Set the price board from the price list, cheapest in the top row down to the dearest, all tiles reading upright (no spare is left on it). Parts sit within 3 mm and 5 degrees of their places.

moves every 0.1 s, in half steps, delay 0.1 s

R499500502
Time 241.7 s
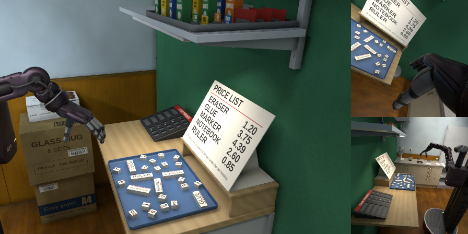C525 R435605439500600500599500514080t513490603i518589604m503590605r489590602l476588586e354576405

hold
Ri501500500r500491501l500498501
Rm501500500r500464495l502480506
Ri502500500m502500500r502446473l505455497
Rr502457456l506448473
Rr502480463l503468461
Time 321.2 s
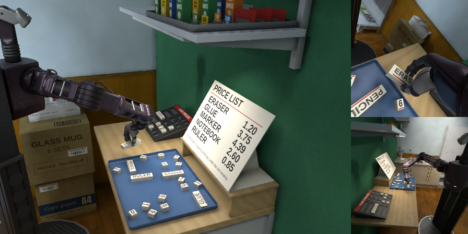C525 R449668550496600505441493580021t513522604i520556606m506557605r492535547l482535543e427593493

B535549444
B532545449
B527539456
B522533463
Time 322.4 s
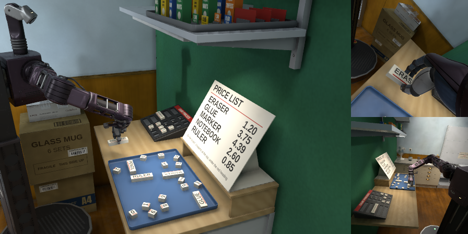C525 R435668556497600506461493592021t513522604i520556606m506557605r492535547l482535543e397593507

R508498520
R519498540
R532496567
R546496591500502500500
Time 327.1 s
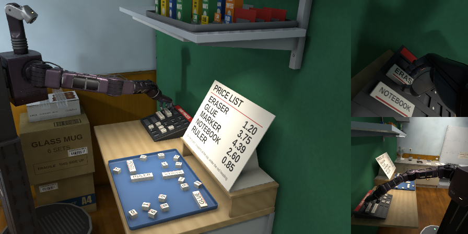C525 R488675658513599507592485536021t513522604i520556606m505556605r492536547l482535543e427617591

R490506498508500480500
R494506498e502502490
R496502500502500498500
hold
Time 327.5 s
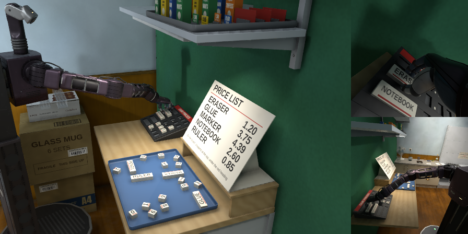C525 R488676658522597510590476535021t513522604i520556606m505556605r492536547l482535543e427618588

R496498500
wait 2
Rt500507499i500496499m500497499
Rt501500500i500499500m500499500
Rt500498500i500502500m500502500
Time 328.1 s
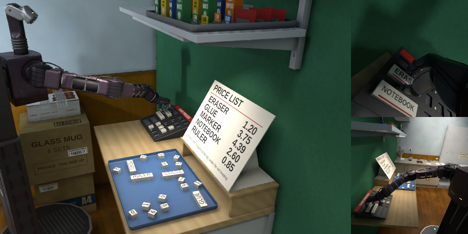C525 R488676658522597511590476535022t512522605i521557606m505557605r492536547l482535543e427618588

Rt500496500i500504500m500504500
hold
hold
Ri499502500r500499503l500498502
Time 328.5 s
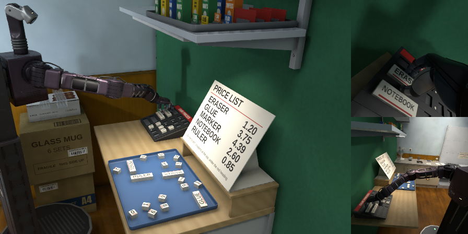C525 R488676658522597511590476535030t512518605i521561606m505561605r492536547l482535543e427618588

Rl501498502
R496488500r500499504
R492470498r500500502l500500501
R484450486500502500500r500500502l500500501
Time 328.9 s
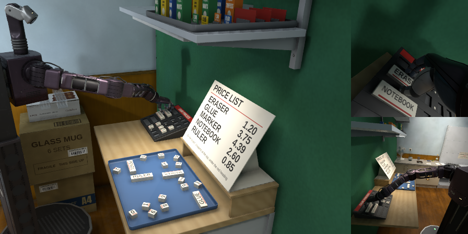C525 R487674658522597511590476535031t512518605i520562606m505561605r492535551l482533545e428617587

R475436465498506502500i500499500r500499502l500500503
R466440433498512504500r500499503
R460454399498516504500l500500503e512466400
R457470377496518506500r500500502l500500502
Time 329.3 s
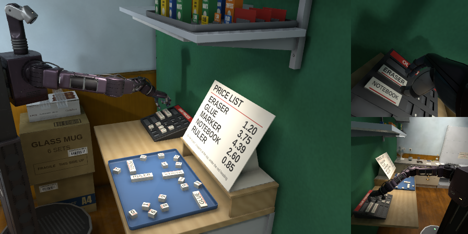C525 R483664649521597509592477530030t512518605i520561606m505561605r492534554l482533548e430613577

R457480365496520506500
R457486365496522508500r500500501l500500501
R457490365496522508500
R457490365496524508500
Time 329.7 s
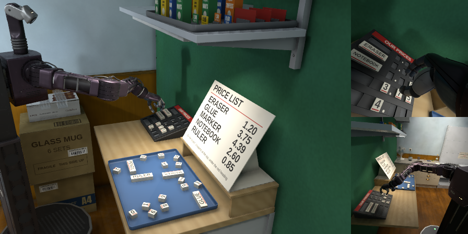C525 R475661623519598504597481518030t512518605i520561606m505561605r492534555l482533549e429608555

R457492365498524508500
R457496363498526510500
R455500365498526510500
R453504367498526510500
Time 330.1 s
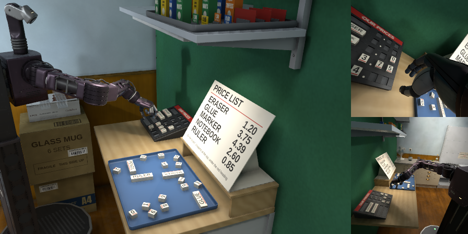C525 R466659596514599501599486502030t512518605i520561606m505561605r492534555l482533550e421605533

R451510367500524508500
R449516367500524508500
R447522369500526508500
R445528373500526510500
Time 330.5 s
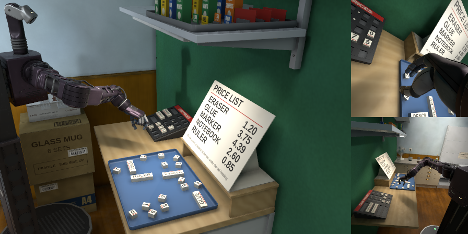C525 R457662570509600499599491485030t512518605i520561606m505561605r492534555l482533550e408600515

R445534377500524508500e413482438
R445540379502522508500
R443546383502520506500
R447550389502518506500
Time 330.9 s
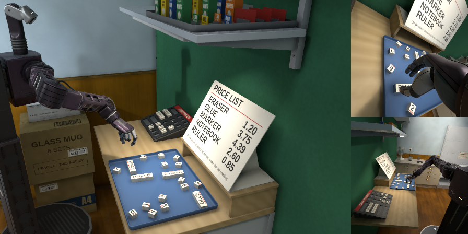C525 R446669546503600499595496470030t512518605i520561606m505561605r492534555l482533550e391595503

R456550409502514506500
R470548435502510504500
R481544462500508502500
R490532482
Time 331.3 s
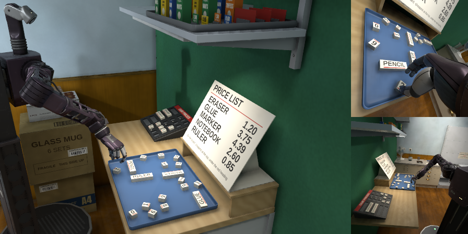C525 R437680528500600501592500461030t512518605i520561606m505561605r492534555l482533550e380592499

hold
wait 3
R500500502
hold
R502502504
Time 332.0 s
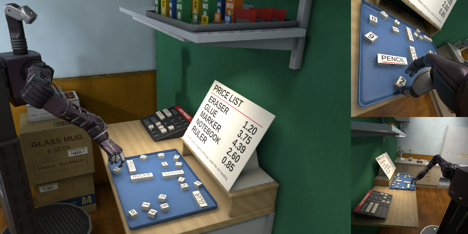C525 R437682527500600500592500460030t512518605i520561606m505561605r492534555l482533550e381593499

hold
hold
hold
R500512502
R500524502500500502500
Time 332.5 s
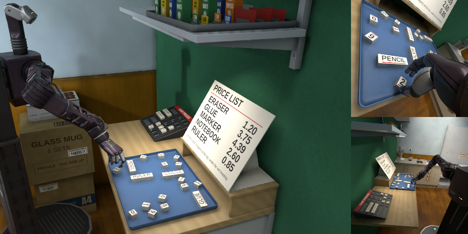C525 R437682527500600500592500460030t512518605i520561606m505561605r492534555l482533550e382593499

R500530502e514520504
R500526502t500505500i500493500m500495500e512518504
R500516504
R500508502t500505500i500493499m500495500
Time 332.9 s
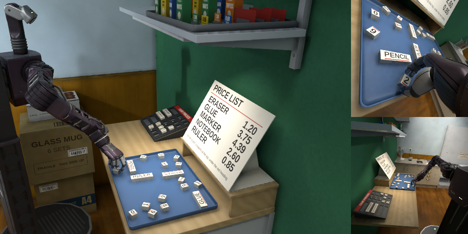C525 R437687527499600500592501460029t512519605i520560606m505560605r492534555l482533550e384596500

Rt500501500i500497499m501500500
Rt501506499i500496499m500498499
R498502502t501512497i499494498m500496498r500500498l501500498
Rt502515496i499492498m500494498
Rr500500497
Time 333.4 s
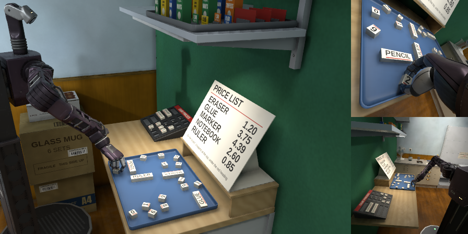C525 R437688527499600500592501460022t513522604i520556605m505557605r492534554l482533548e385596500

R500490502i499491498m500494498l501500498
R500472502r500500498
R504450514500498498500m499494498r500500498l500500498
R511432534500494498500
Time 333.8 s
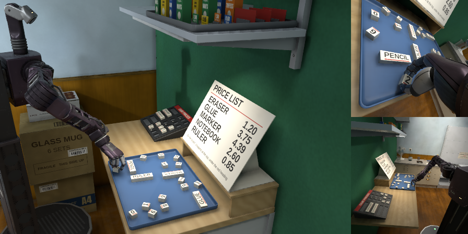C525 R437685527499600500592501460021t513522604i521555606m506557605r492534552l483533546e383595499

R524430567502486496500r500500498l500500498
R538442599502480496500
R547458623502476496500r500500498l500501498
R553470633504476496500
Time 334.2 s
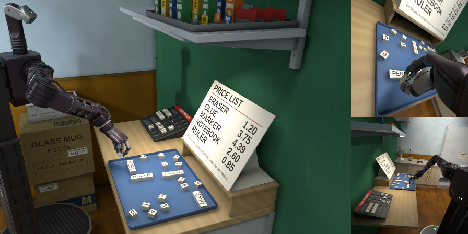C525 R444672545502600502596498471021t513522604i521555606m505556605r492533549l482533544e388594502

R555478635504474494500
R555484633506472494500r500501499l500501499
R555488633506470494500
R557492633506470494500
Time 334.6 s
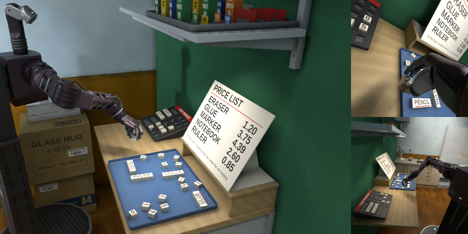C525 R454669568504600505599496487021t513522604i521555606m505556605r492534548l482534543e401598509

R559494633506472494500
R559494631506472496500r499501499l500501500
R557492633506472496500e562514585
R557490633506472496500e558510595
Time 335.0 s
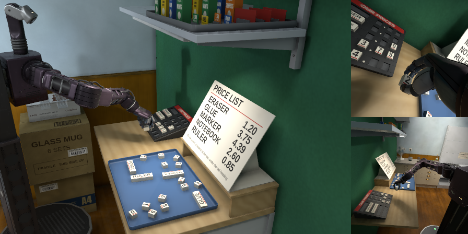C525 R466668594505599510600494506021t513522604i521555606m505556605r492535547l482535543e416604525

R557488633506472494500e550510597
R555490629506474496500e542508599
R553498621506478496500
R550510605506482498500
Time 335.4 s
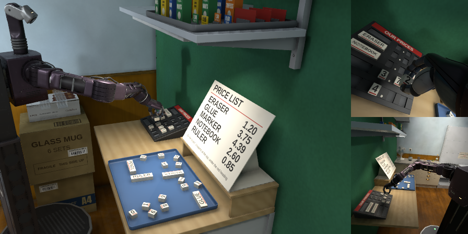C525 R477666620505599515597492524021t513522604i521555606m505556605r491535547l482535543e426606544

R538522577504486498500
R527530547504492498500
R514526518
R504514504
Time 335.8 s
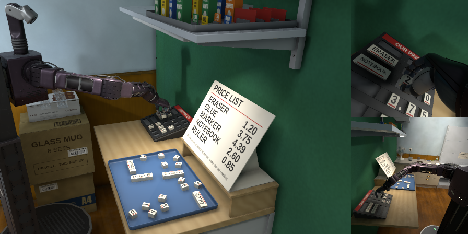C525 R484670634504598517594491532021t513522604i521555606m505556605r491535547l482535543e430609560

R500502498500500498500
hold
hold
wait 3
R496496498
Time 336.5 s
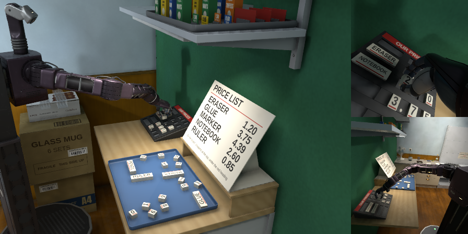C525 R485672634504598518594490532021t513522604i521555606m505556605r491535547l482535543e430610562

hold
hold
hold
R500510502
R502522502502502500500
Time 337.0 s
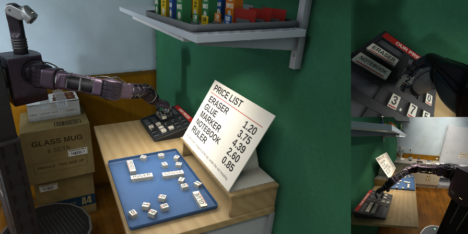C525 R484671634504598518594490532021t513522604i521555606m505556605r491535547l482535543e430610561

R502526504
R502520502
R500514502
R500510500500502498500
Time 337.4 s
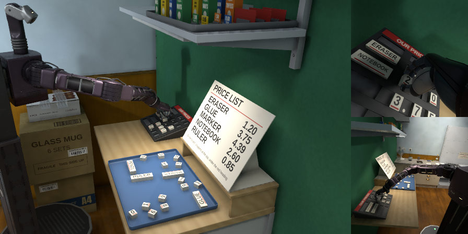C525 R485676635504598518594490531021t513522604i521555606m505556605r491535547l482535543e430613563

R504506500498502494500
R506502500494502490500
R500504502488504480500
R492506504485506470500e500510514
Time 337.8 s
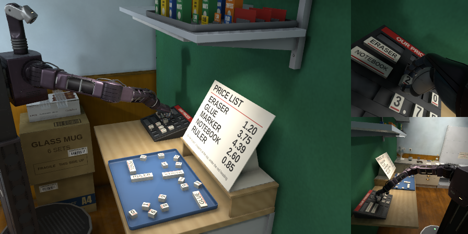C525 R487678634509598516594487531021t513521605i520555606m505556605r491535547l482535543e429615565

R490506506489506476500
R494504504
R496504502
hold
